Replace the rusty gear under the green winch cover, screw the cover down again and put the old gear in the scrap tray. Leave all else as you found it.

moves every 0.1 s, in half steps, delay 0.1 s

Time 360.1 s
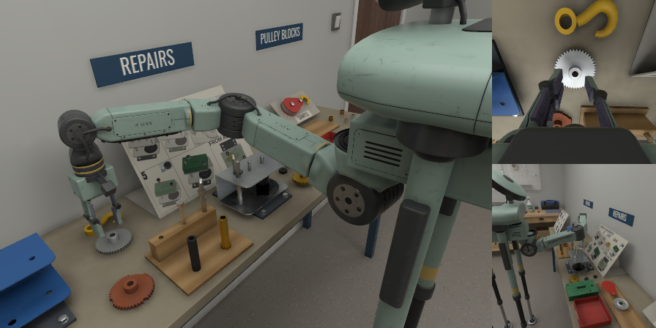C528 R409615406500600500566500575039e489564445

R500514503
R499528507
R499536507
R499532501
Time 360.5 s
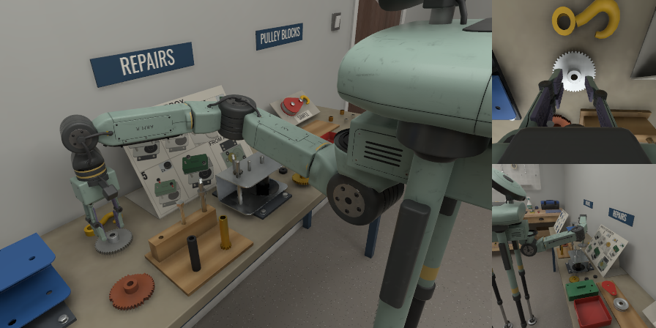C528 R409618407500600500566500575039e490566446

R500524497
R501516499500500500481
R500508500
R500504500
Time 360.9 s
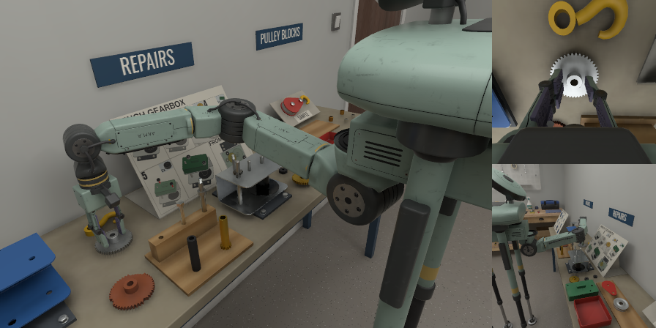C528 R409623407500600500566500575037e489568447

R500502500
hold
hold
R500474500
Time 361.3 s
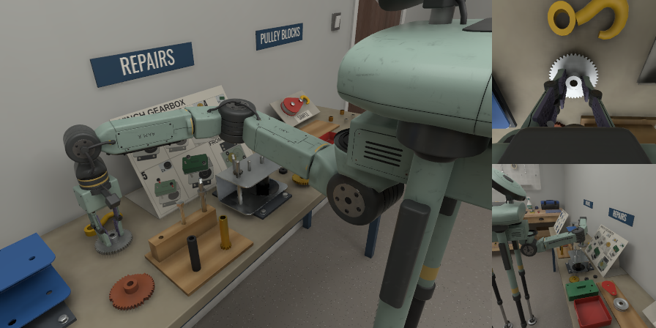C528 R409624407500600500566500575026e489568447

R500446500
R500410500500500500504
R500390500
R501380501
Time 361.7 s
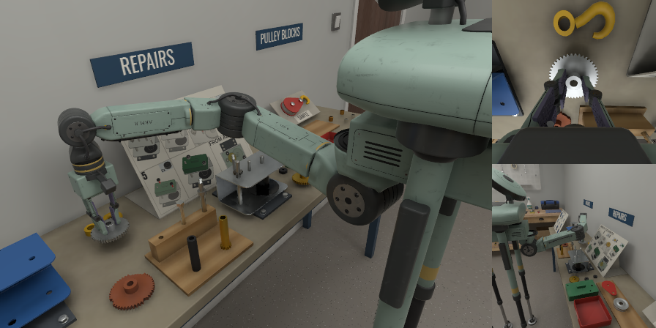C528 R409614407501600500566500575026e490564445

R506380503
R519388509
R535394518
R560416532
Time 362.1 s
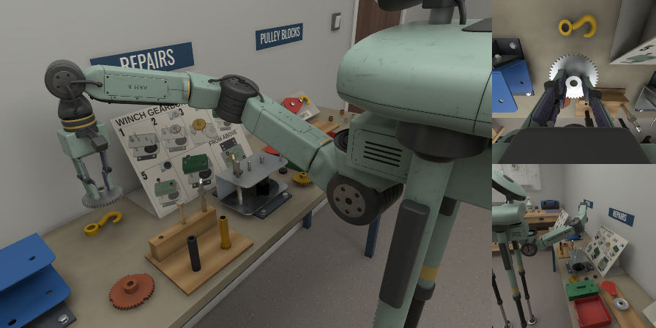C528 R411587408500600500566500575026e491552441

R580440542
R595468550500500500500
R602488554
R605498554
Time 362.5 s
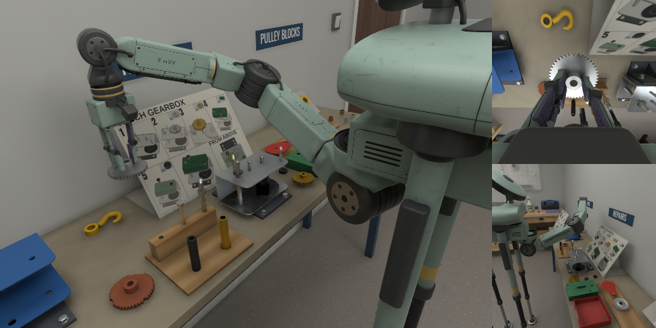C528 R428577417499600500566500575026e504546450

R606500555
R606500555
R604498555
R602498554e604512534
